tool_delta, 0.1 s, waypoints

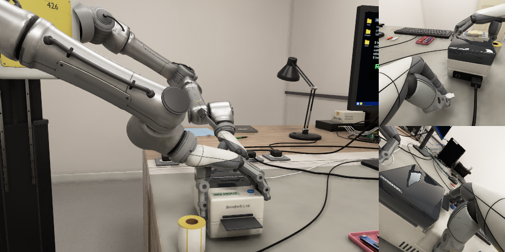R 90 249 570, 30 95 0, 93 -29 20, 104, tips 8 -12 132, 24 118 132, 5 113 134, -13 115 131. L 93 274 785, -37 85 -37, -71 -1 70, 0, tips 16 -38 135, 18 -59 136, 7 -49 67, -11 -47 59. Camera 1063, 0 16 99, 100 -1 0

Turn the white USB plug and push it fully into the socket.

R499500500500500500493t512552502i499469506m501487501r500493502 L503498501508501489500t505459480i508539477m500501500r500501501
